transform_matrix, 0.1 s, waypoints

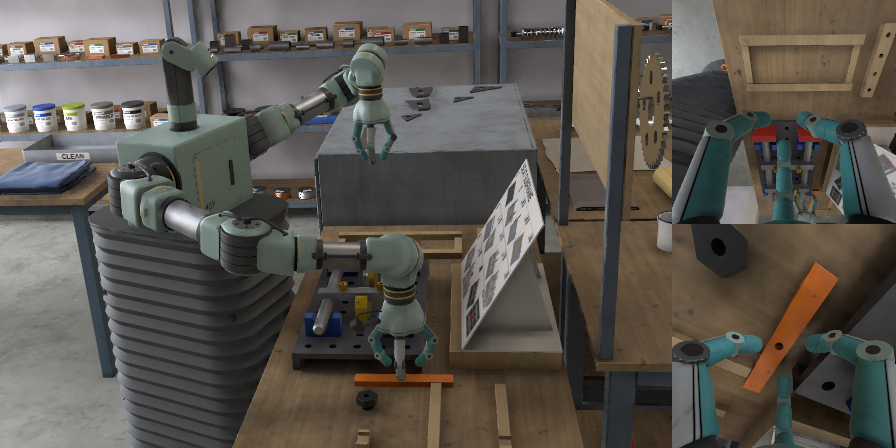R 645 -194 29, 0 0 -100, -35 94 0, 54, tips 0 -35 137, 30 17 137, -30 17 137. L 330 357 274, 0 0 -100, 64 76 0, 35, tips 0 26 147, 22 -13 147, -23 -13 147. Base. Camera 1242 -1465 867, -46 81 -35, 88 47 -7
right matrix: -0.937 -0.348 0.001 0.645 -0.348 0.937 -0.002 -0.194 -0.001 -0.002 -1.000 0.029; gripper: 0.054; thumb: 0.000 -0.035 0.137; index: 0.030 0.017 0.137; middle: -0.030 0.017 0.137
left matrix: -0.764 0.645 0.000 0.330 0.645 0.764 -0.004 0.357 -0.002 -0.003 -1.000 0.274; gripper: 0.035; thumb: 0.000 0.026 0.147; index: 0.022 -0.013 0.147; middle: -0.023 -0.013 0.147
base: 0.000 0.000 0.000

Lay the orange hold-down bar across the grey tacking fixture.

right matrix: -0.939 -0.345 0.003 0.645 -0.345 0.939 -0.002 -0.193 -0.002 -0.003 -1.000 0.029; thumb: 0.000 -0.035 0.136; index: 0.031 0.019 0.137; middle: -0.031 0.017 0.137
left matrix: -0.768 0.641 0.000 0.328 0.641 0.768 -0.001 0.360 0.000 -0.001 -1.000 0.269; index: 0.021 -0.013 0.147; middle: -0.022 -0.012 0.147
